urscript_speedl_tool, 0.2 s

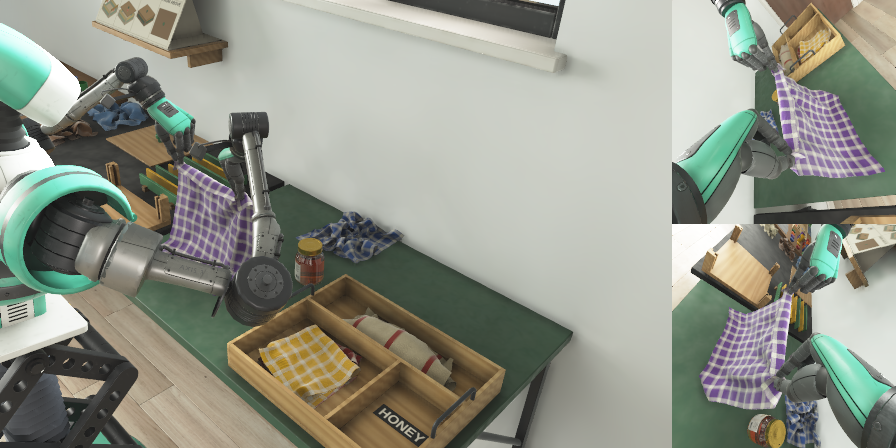R -182 638 1165, 14 99 8, -52 0 86, 0, tips 15 39 125, 16 53 126, 7 45 63, -10 43 56, -22 41 51. L -345 637 1323, 8 99 14, -86 0 51, 0, tips 16 -37 125, 16 -52 126, 6 -45 63, -10 -43 56, -22 -42 51. Base. Camera 888, 2 52 85, 100 -5 0

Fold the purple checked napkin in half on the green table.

speedl(in_tool([-0.072, 0.023, 0.071, 0.00, -0.06, 0.00]), a=5) # right
rq_move(254) # right
set_thumb([0.000, 0.000, 0.000]) # right
set_index([0.000, 0.000, 0.000]) # right
set_middle([0.000, 0.000, 0.000]) # right
set_ring([0.000, 0.000, 0.000]) # right
set_little([0.000, 0.000, 0.000]) # right
speedl(in_tool([-0.070, -0.021, 0.069, -0.01, -0.06, 0.01]), a=5) # left
rq_move(255) # left
set_thumb([0.000, 0.000, 0.000]) # left
set_index([0.000, 0.000, 0.000]) # left
set_middle([0.000, 0.000, 0.000]) # left
set_ring([0.000, 0.000, 0.000]) # left
set_little([0.000, 0.000, 0.000]) # left
set_base([0.000, 0.000, 0.00])
